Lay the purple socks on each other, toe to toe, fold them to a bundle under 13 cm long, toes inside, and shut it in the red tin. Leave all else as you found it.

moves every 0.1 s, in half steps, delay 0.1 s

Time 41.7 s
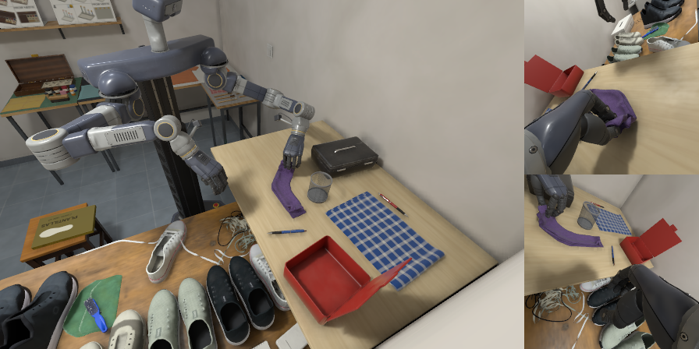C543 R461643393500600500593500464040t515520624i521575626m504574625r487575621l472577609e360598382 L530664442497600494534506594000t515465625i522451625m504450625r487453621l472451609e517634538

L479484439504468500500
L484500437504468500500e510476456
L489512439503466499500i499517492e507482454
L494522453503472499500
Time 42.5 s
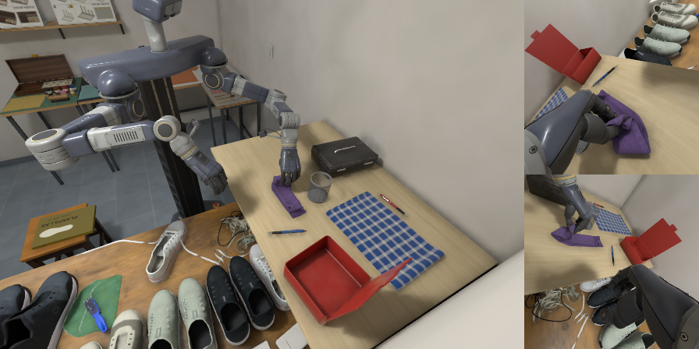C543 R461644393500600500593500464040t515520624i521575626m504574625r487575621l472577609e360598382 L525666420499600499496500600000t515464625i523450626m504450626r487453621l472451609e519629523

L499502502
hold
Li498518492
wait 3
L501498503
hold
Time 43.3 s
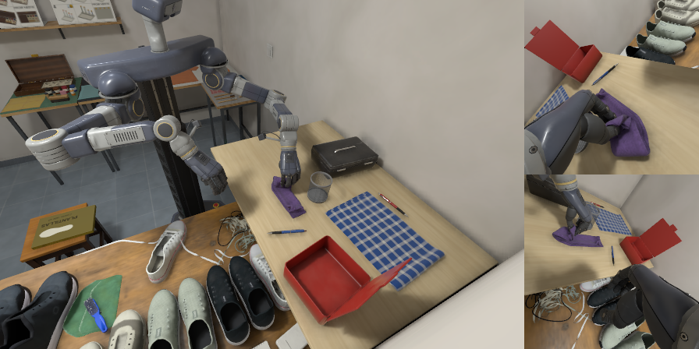C543 R461644393500600500593500464040t515520624i521575626m504574625r487575621l472577609e360598382 L525668420500600500494500600000t514464625i521450626m504450626r487453621l472451609e519629522

hold
hold
Lt504473488i498514494m500507496r500497501l500498501
Lt502490495i500499499m499493499r500492500l498490502
Lt501512499i501481500m500482500r499477501l499479501
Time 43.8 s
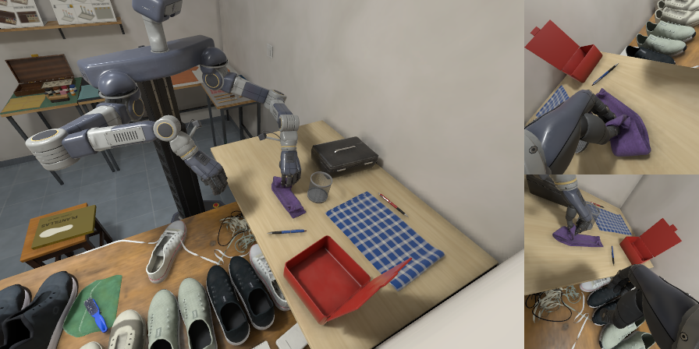C543 R461644393500600500593500464040t515520624i521575626m504574625r487575621l472577609e360598382 L526668420500600500494500600000t513464625i519449626m504450626r487452622l472450610e519629522

Lt502519500i503476500m501479500r499473501l500476500
L497498501t501523501i501477499m501484500r501482500l501484499
Lt500513500i500488499m500488500r501491499l500489499
Lt500504500r501496499l501494499
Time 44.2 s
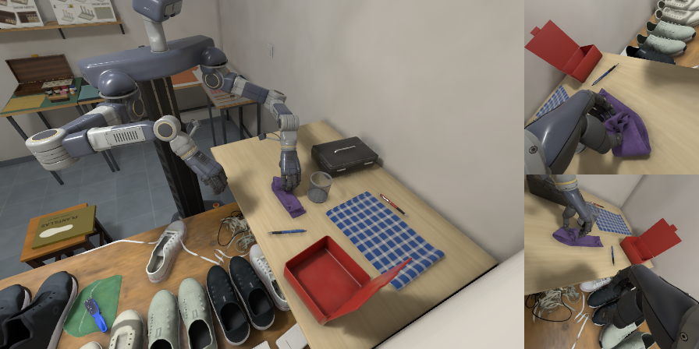C543 R461644393500600500593500464040t515520624i521575626m504574625r487575621l472577609e360598382 L526668420500600500494500600040t515482625i521425625m504429625r487427622l471426610e519629522

hold
Lt500499500m500499500
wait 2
L499498502
L499484502
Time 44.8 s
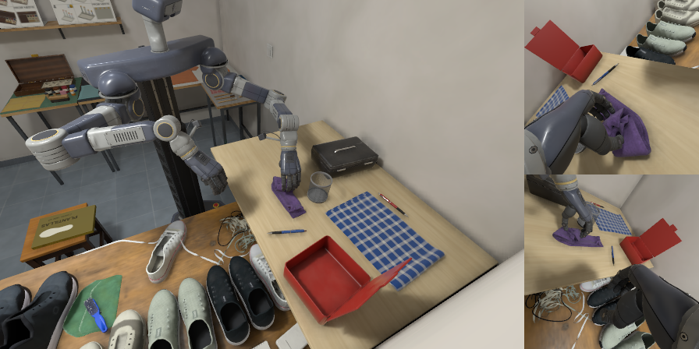C543 R461644393500600500593500464040t515520624i521575626m504574625r487575621l472577609e360598382 L526668420500600500494500600044t515483624i521423625m504423625r488423622l472421609e519629522

L500460500500498500500
L507456477500490500500
L518472440500476500500
L526490415500466500500e490466415
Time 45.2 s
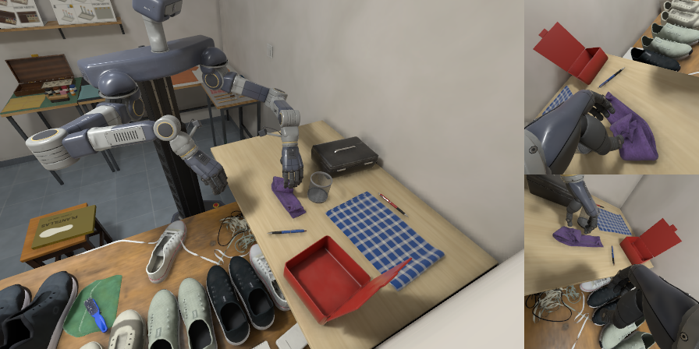C543 R461643393500600500593500464040t515520624i521575626m504574625r487575621l472577609e360598382 L527661416500600500488500599044t515483624i521423625m504423625r488423622l472421609e520626520

L527498407498464499500e481466406
L528512414499468497500e471476408
L525532425499474497500
L518548449498482499500
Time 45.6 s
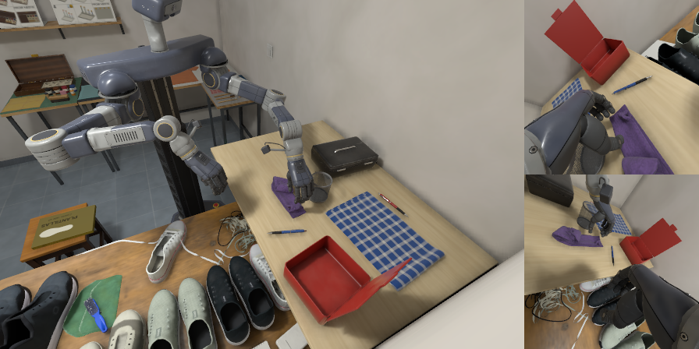C543 R461644393500600500593500464040t515520624i521575626m504574625r487575621l472577609e360598382 L534662396500600500464499593044t515483624i521423625m504423625r488423622l472421609e516619501

L510556476
L505550494
L502534501
L501518503
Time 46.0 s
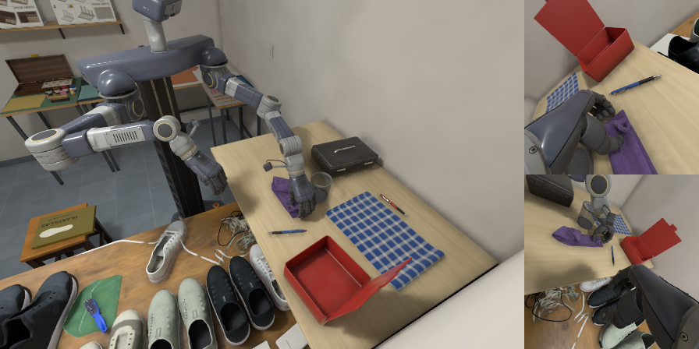C543 R461644393500600500593500463040t515520624i521575626m504574625r487575621l472577609e360598382 L536673391499600500459500591044t515483624i521423625m504423625r488423622l472421609e510622492

L498508504
hold
hold
hold
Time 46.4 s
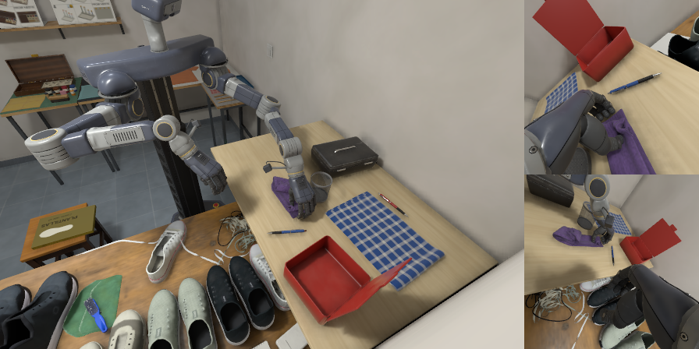C543 R461643393500600500593500464040t515520624i521575626m504574625r487575621l472577609e360598382 L536674391500600500459500591045t515483624i521423625m504423625r488423622l472421609e510623492

L499508506t500495501i500504501m500505500r500505500l500504500
L497508510
L497508510t500495500i500504500m500505500r500505500l500504500
L499508511t501494500i500506500m500505500r500505500l500504500
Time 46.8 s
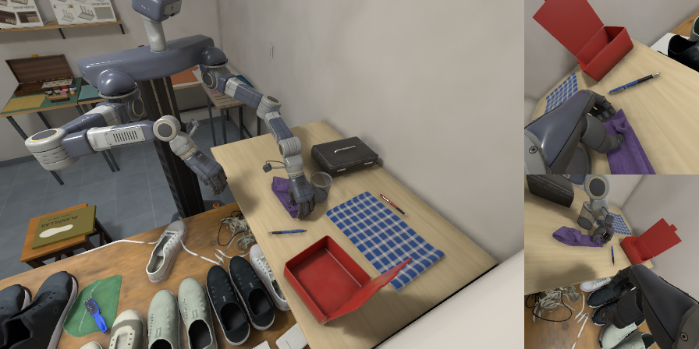C543 R461644393500600500593500464040t515520624i521575626m504574625r487575621l472577609e360598382 L535674391500600500459500591038t514480625i521426626m504428625r488427622l472424609e510623492

L499508511i500506500m500505500r500505500l500505500
L497508510t500496500i500505500m500505500r500505500l500505500
L497510510t500495500i500506500m500505500r500505500l500505500
L497510510t500495500i500506500m500505500r500505500l500506500
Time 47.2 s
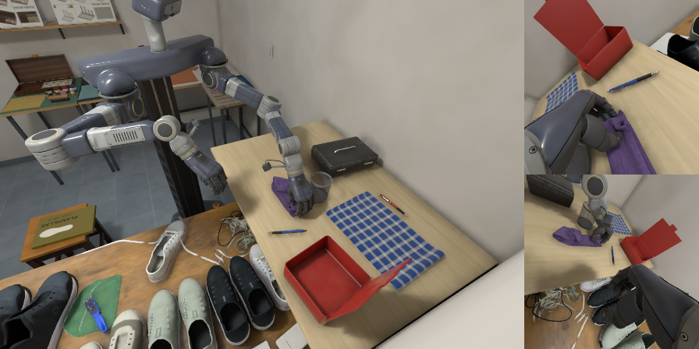C543 R461644393500600500593500464040t515520624i521575626m504574625r487575621l472577609e360598382 L535674392500600500459500591028t515476624i521433626m504433625r488433622l472430609e511624494

L497510512i500506500m500505500r500505500l501506500
L497510512t500495500i500506500m500505500r500505500l501506500
L497510510t500495500i500506500m500505500r500505500l500506500
L499510511i500506500m500506500r500505500l500506500
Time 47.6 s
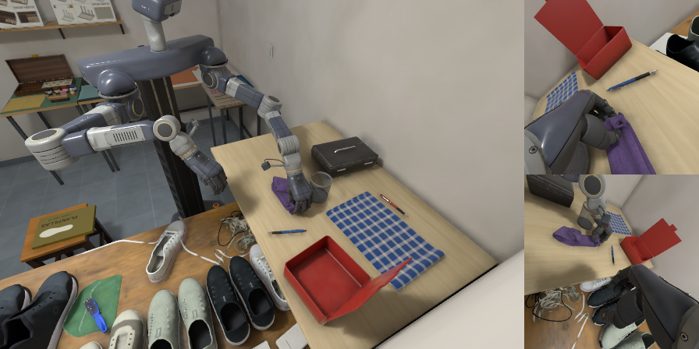C543 R461644393500600500593500464040t515520624i521575626m504574625r487575621l472577609e360598382 L534674393500600499459500591016t515470624i521440626m504439626r488439622l473437609e511624495

L499510511t500496500i500507500m500506500r500506500l500506500
L497510510t500496500i500507499m500506499r500506500l500506500
L497510510t500496500i500508499m500506500r500506500l500506500
Lt500495500i500507498m500506499r500506500l500506500
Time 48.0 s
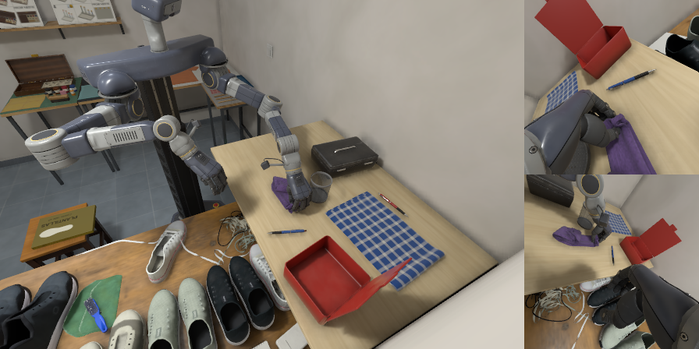C543 R461644393500600500593500464040t515520624i521575626m504574625r487575621l472577609e360598382 L534674395500600499459501591004t515466624i521447626m504446625r488446622l472444610e512625497

Lt500495500i500506498m500505500r500506500l500506500
L499508506t500499500i500504499m500501500e502496501
L497496510t501487496i499508497m500504498
L497480516t503476491i498514494m501508496
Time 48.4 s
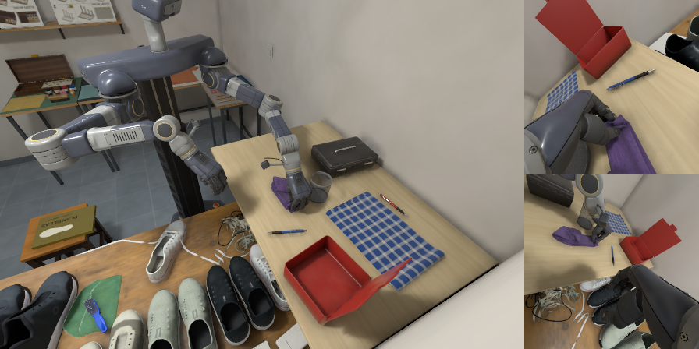C543 R461644393500600500593500463040t515520624i521575626m504574625r487575621l472577609e360598382 L534674395500600499459501591001t515466625i521450626m504449626r488452622l472451610e512624497

L492456521501502498500t504468486i498518492m501510495
L489438528501506498500t504469486
L482436542500512500500
L478444554500518500500
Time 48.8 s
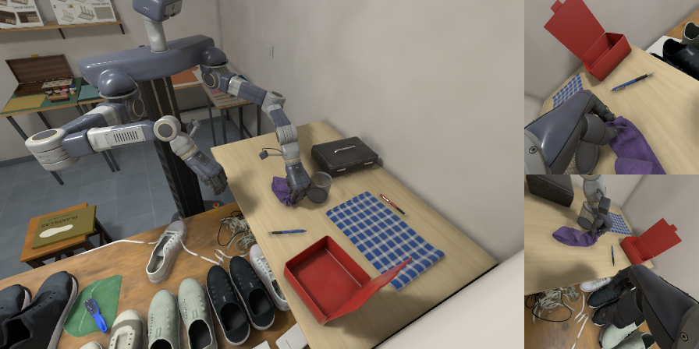C543 R461644393500600500593500464040t515520624i521575626m504574625r487575621l472577609e360598382 L532664399501600500462500593000t514465625i520450625m504451625r488453622l472451610e515622501

L475458561502524501500i499518492e520492554
L473470565502528501500e518496555
L476488568502530501500e511512559
L479506566499532502500e505524558
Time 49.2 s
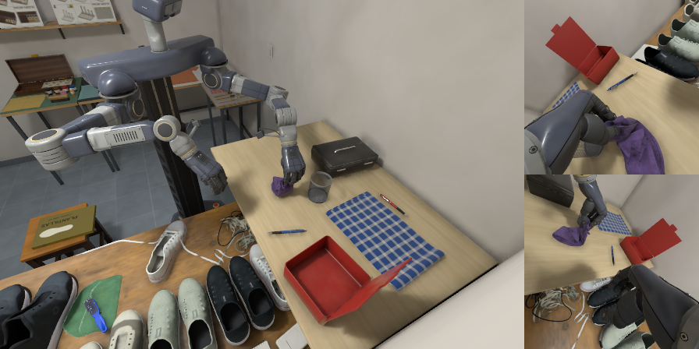C543 R461644393500600500593500464040t515520624i521575626m504574625r487575621l472577609e360598382 L527656413501600500480500598000t515464625i522450626m504451625r488453622l472451610e520620513

L487524554499526502500t503469487
L497534539502520501500
L499532524502514501500
L501524516500508500500t503469486m500508496
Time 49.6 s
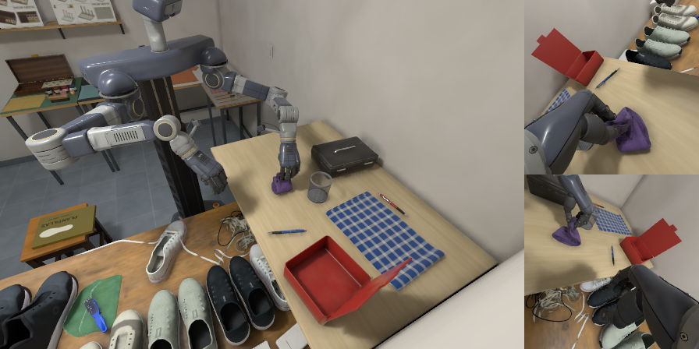C543 R461643393500600500593500464040t515520624i521575626m504574625r487575621l472577609e360598382 L525661423501600500498500600000t516464625i522450626m504451625r488453622l472451610e520626524

L500512509
Li497519491
hold
hold
hold
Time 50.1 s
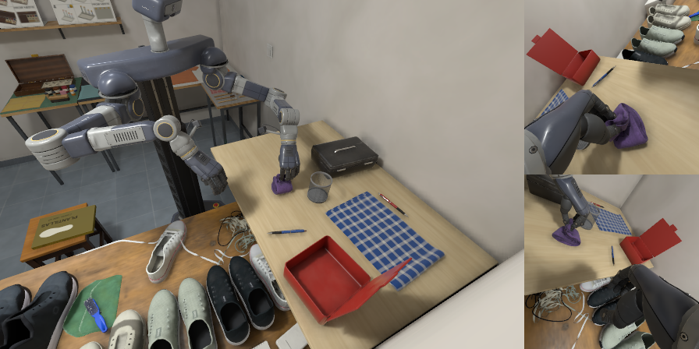C543 R461644393500600500593500464040t515520624i521575626m504574625r487575621l472577609e360598382 L525664424501600500500500600000t516463625i521449626m503453625r488453622l472451610e519628526

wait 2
Lt503471487i498518492m502505497r500499500l500499500
Lt501490497i500500499m501489503r498484504l496486503
Lt499525503i501467503m499461505r497463505l495462500
Lt499544500i501448499m500449502r499446500l500455496
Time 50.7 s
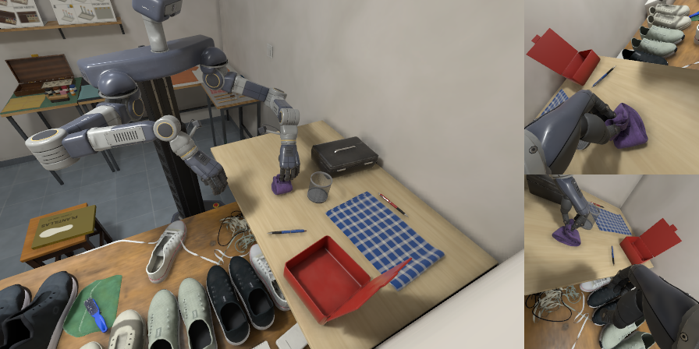C543 R461644393500600500593500464040t515520624i521575626m504574625r487575621l472577609e360598382 L525664424501600500500500600000t516462624i522446626m504447626r487445624l470444612e519628526

Lt500552498i499451497m500453497r500460497l502462492
Lt500532495r503479496l504478492
Lr502490497l503489494
Lt500503499i500498499l502495497
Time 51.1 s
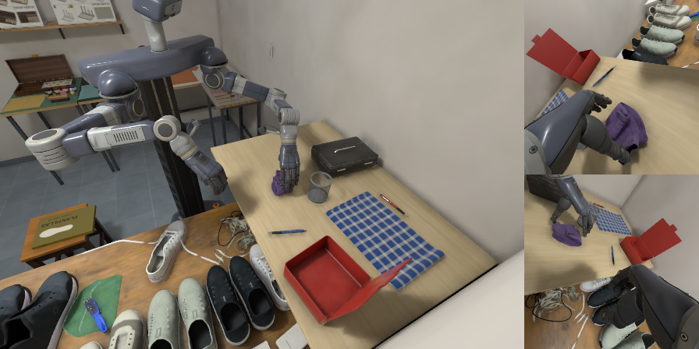C543 R461644393500600500593500464040t515520624i521575626m504574625r487575621l472577609e360598382 L525664424501600500500500600096t515511623i521396625m504395626r487398623l470399604e519628526

hold
hold
Li500497499
hold
hold
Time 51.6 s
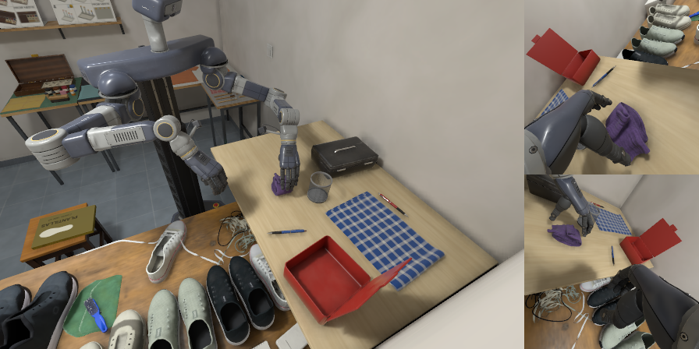C543 R461644393500600500593500464040t515520624i521575626m504574625r487575621l472577609e360598382 L525664424501600500500500600096t515512623i521398625m504394625r487393622l472397603e519628526

hold
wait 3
L499496502
L499494502
L497490501
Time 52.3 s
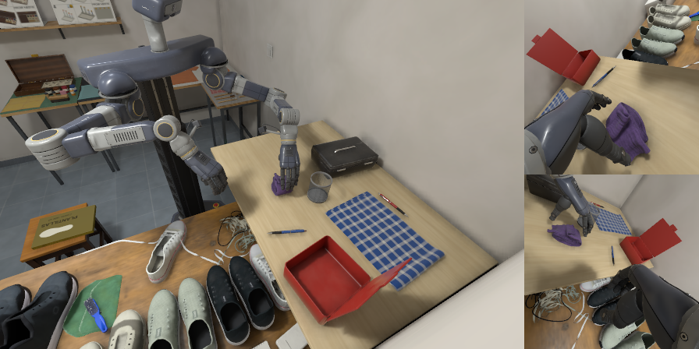C543 R461644393500600500593500464040t515520624i521575626m504574625r487575621l472577609e360598382 L525663424501600500500500600096t515512623i521395625m504394625r487393622l472397603e519628526

L496484503
L499476502
L501470503
L500472500
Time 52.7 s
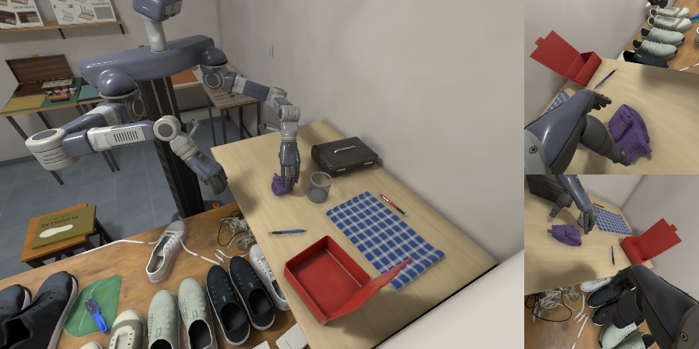C543 R461644393500600500593500464040t515520624i521575626m504574625r487575621l472577609e360598382 L525659424501600500500500600096t515512623i521395625m504394625r487393622l472397603e520627526

L502476496501502503500
L504480497
L505486498500500500500
hold
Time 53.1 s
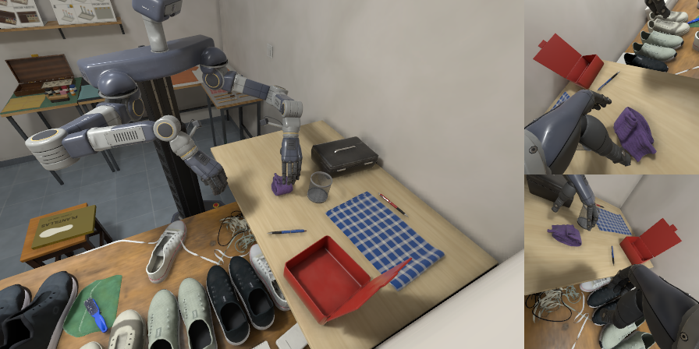C543 R461644393500600500593500464040t515520624i521575626m504574625r487575621l472577609e360598382 L526655423500600500501500600096t515512623i521395625m504394625r487393622l472397603e521624524

hold
hold
hold
L499498502
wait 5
L486514502e499504502
L476530504e497512505
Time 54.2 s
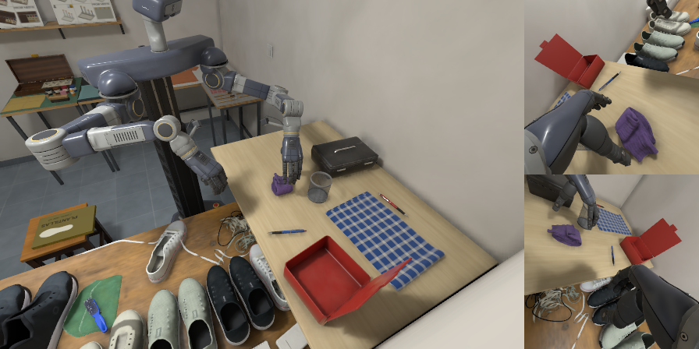C543 R461644393500600500593500464040t515520624i521575626m504574625r487575621l472577609e360598382 L526654423500600500500500600096t515512623i521395625m504394625r487393622l472397603e521623523

L476550504e492528507
L483562503498498499500e489534504
L490562502
L496550503500500500500
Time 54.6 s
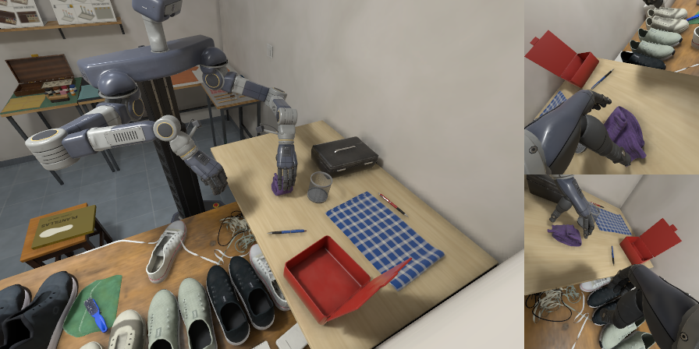C543 R461644393500600500593500464040t515520624i521575626m504574625r487575621l472577609e360598382 L522664423500600500500500600096t515512623i521395625m504394625r487393622l472397603e519628525

L499534502
L499522502
L499512502
L499502502
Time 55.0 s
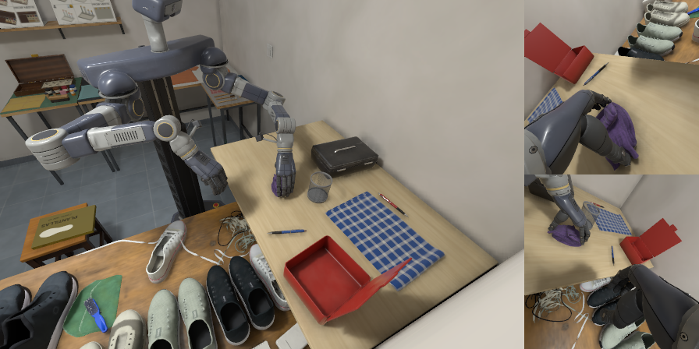C543 R461644393500600500593500464040t515520624i521575626m504574625r487575621l472577609e360598382 L522673423500600500500500600096t515512623i521395625m504394625r487393622l472397603e517633526

hold
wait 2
Lt500488501i500508501m500508500r500508500l500506503
Lt500483501i500512501m500512500r500512500l500510505
Li500511500m500512500l500510505
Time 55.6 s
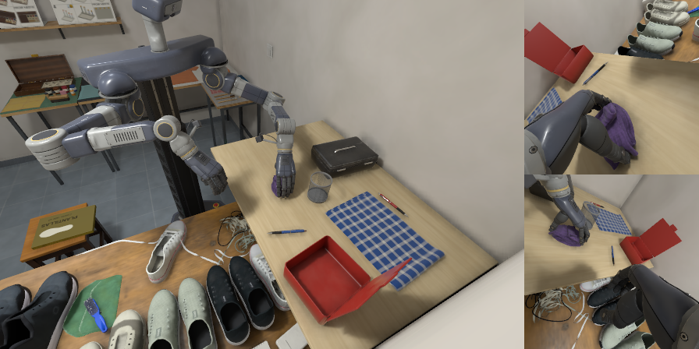C543 R461644393500600500593500464040t515520624i521575626m504574625r487575621l472577609e360598382 L522673423500600500500500600093t515506624i521400626m504398625r488397622l473401605e517633526

Lt500494500m500512500r500510499
Lt500495500i500507499m500505500r500509500l500504501
Li500504500m500505500r500504500l500503501
Li500501500m501500500r500506500l500504501
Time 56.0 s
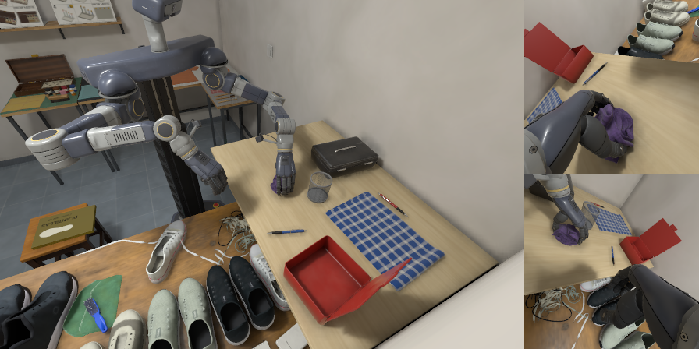C543 R461644393500600500593500464040t515520624i521575626m504574625r487575621l472577609e360598382 L522673423500600500500500600070t515495624i521411625m504410625r488411622l472410609e517633526

Lt500491500i500502500m500503500r500505500l500504500
L499488502t500498500i500501500m500501500l500503500
L499466502t500493500i500505500m500502500r500503500l500502500
L497446501498496499500t500504500i500501500m500502500r500498500l500497500e511472496
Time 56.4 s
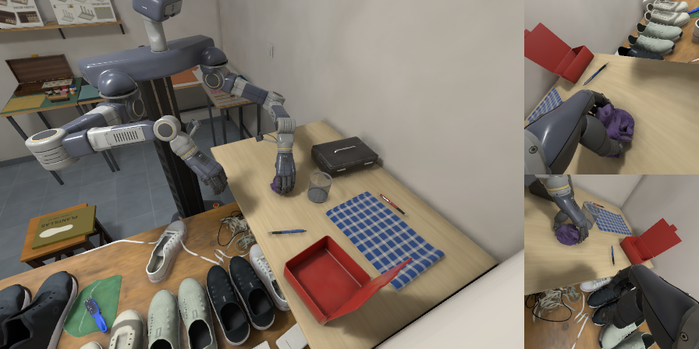C543 R461644393500600500593500464040t515520624i521575626m504574625r487575621l472577609e360598382 L522672423500600500500500600062t515489624i521412625m504412625r488416622l472414609e518633526

L496434503498488499500i500501500e513466500
L498436504496480498500e511470501
L498448504495472497500e507478503
L499460502494468499500e505482503
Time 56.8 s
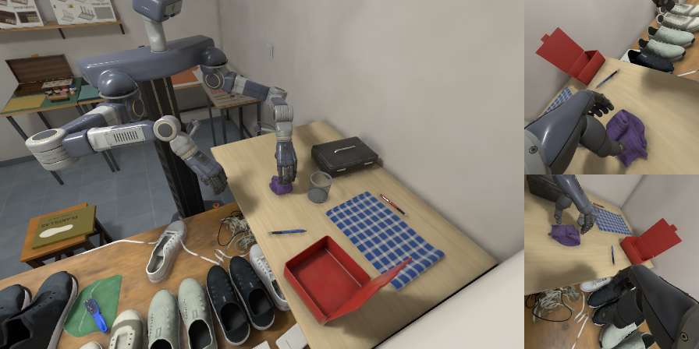C543 R461643393500600500593500464040t515520624i521575626m504574625r487575621l472577609e360598382 L522659423501600498489502599064t515493624i521414625m504414625r488414622l472411609e520627526

L499464502494466499500
L498466504496468500500
L496466503496470500500
L497470501496474498500
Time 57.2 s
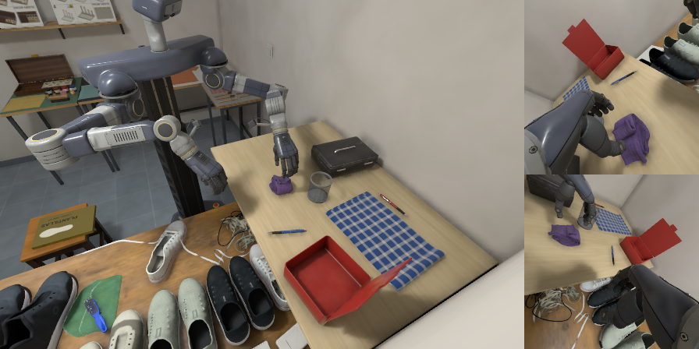C543 R461644393500600500593500464040t515520624i521575626m504574625r487575621l472577609e360598382 L522651423502600494465506593064t515493624i521414625m504414625r488413622l472411609e521623526

L497476501496480498500
L497484501496486498500
L498492504
L498498504500498500500
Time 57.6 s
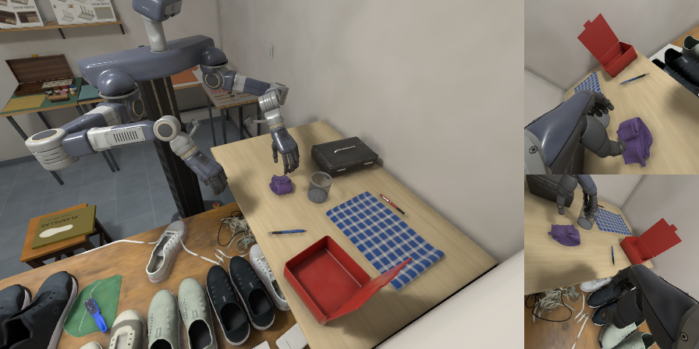C543 R461644393500600500593500464040t515520624i521575626m504574625r487575621l472577609e360598382 L522647423504600492452509587064t515493624i521414625m504414625r488413622l472411609e521621525

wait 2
L499498502
Lt500503500i500497500m500497500r500497500l500498500
L499504502502506501500t500511500i500488500m500489500r500488500l500491497
L498512504502512501500t500518499i500484500m500481500r500482500l500488495
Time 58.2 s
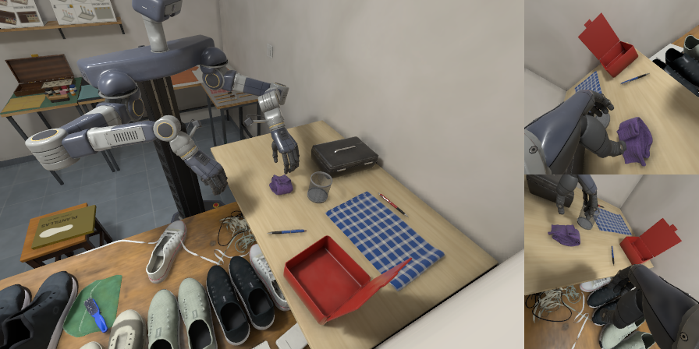C543 R461644393500600500593500464040t515520624i521575626m504574625r487575621l472577609e360598382 L522647423504600492452509587067t515494624i521412625m504412625r488412622l472410609e521621524

L500514504502516501500t500516499i500487500m500483500r500486500
L502516505504516502500i500493499m500490500r500492500l500493496
L501516503504518502500i500496499r500496500l500495497e500502504
L499516502504518500500e501500503
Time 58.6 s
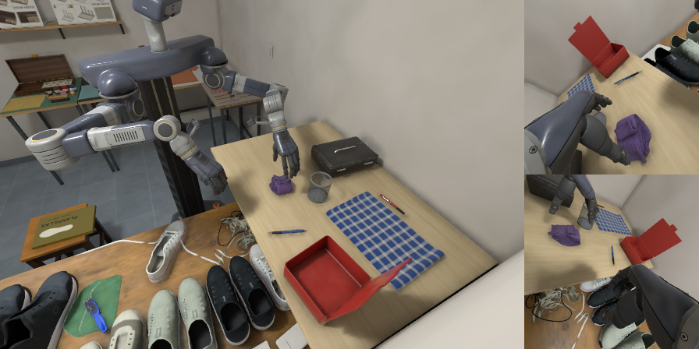C543 R461644393500600500593500464040t515520624i521575626m504574625r487575621l472577609e360598382 L522650424502600494463506593096t515512623i521397625m504394625r487395622l473399604e521622526

L500516504504518500500l499496498e499502502
L500516504504518502500
L500516504504516502500
L498516504504516502500
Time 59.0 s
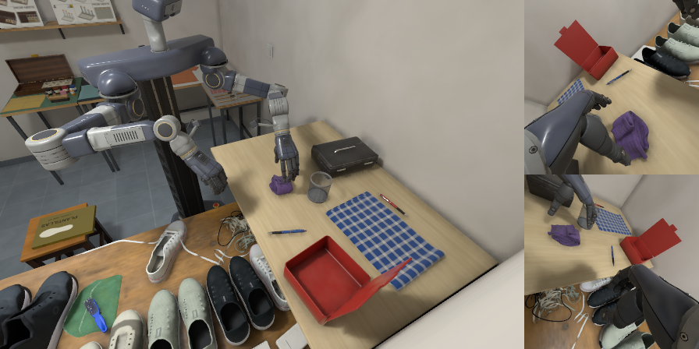C543 R461644393500600500593500463040t515520624i521575626m504574625r487575621l472577609e360598382 L522654424501600497476503597096t515512623i521396625m504394626r487393622l472396603e521623527

L499516502504518502500
L501516503502518501500
L500524504502510501500
L498532504
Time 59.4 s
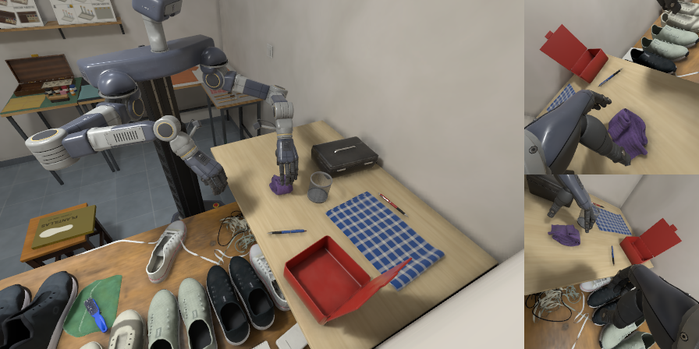C543 R461644393500600500593500464040t515520624i521575626m504574625r487575621l472577609e360598382 L523658424500600500488500599096t515512623i521396625m504394626r487393622l472396602e520625526

L496538503
L499542502e495516502
L499542502
L499540502
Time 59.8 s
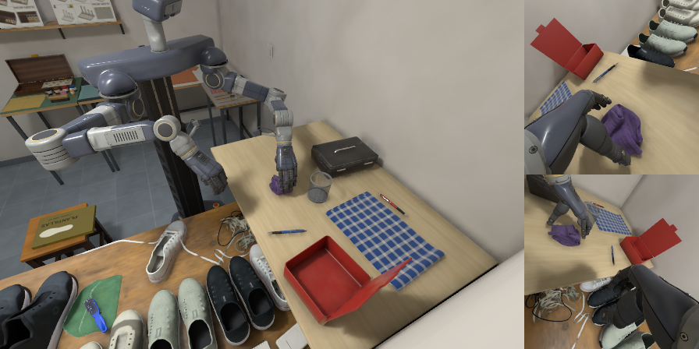C543 R461644393500600500593500464040t515520624i521575626m504574625r487575621l472577609e360598382 L522667425500600500488500599096t515512623i521396625m504394626r487393622l472396602e519629527

L499532502
L499522502
L498512504
hold
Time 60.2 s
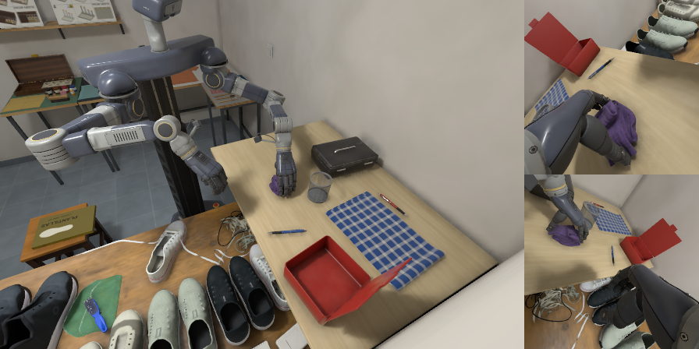C543 R461644393500600500593500464040t515520624i521575626m504574625r487575621l472577609e360598382 L522673424500600500488500599096t515512623i521396625m504394626r487393622l472396602e518632528

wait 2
Lt500488502i500508501m500508500r500508500l500505503
Lt500484502i500512501m500512500r500512500l500509505
Lt500485501m500511500
Lt500490500m500511500r500511500l501510504
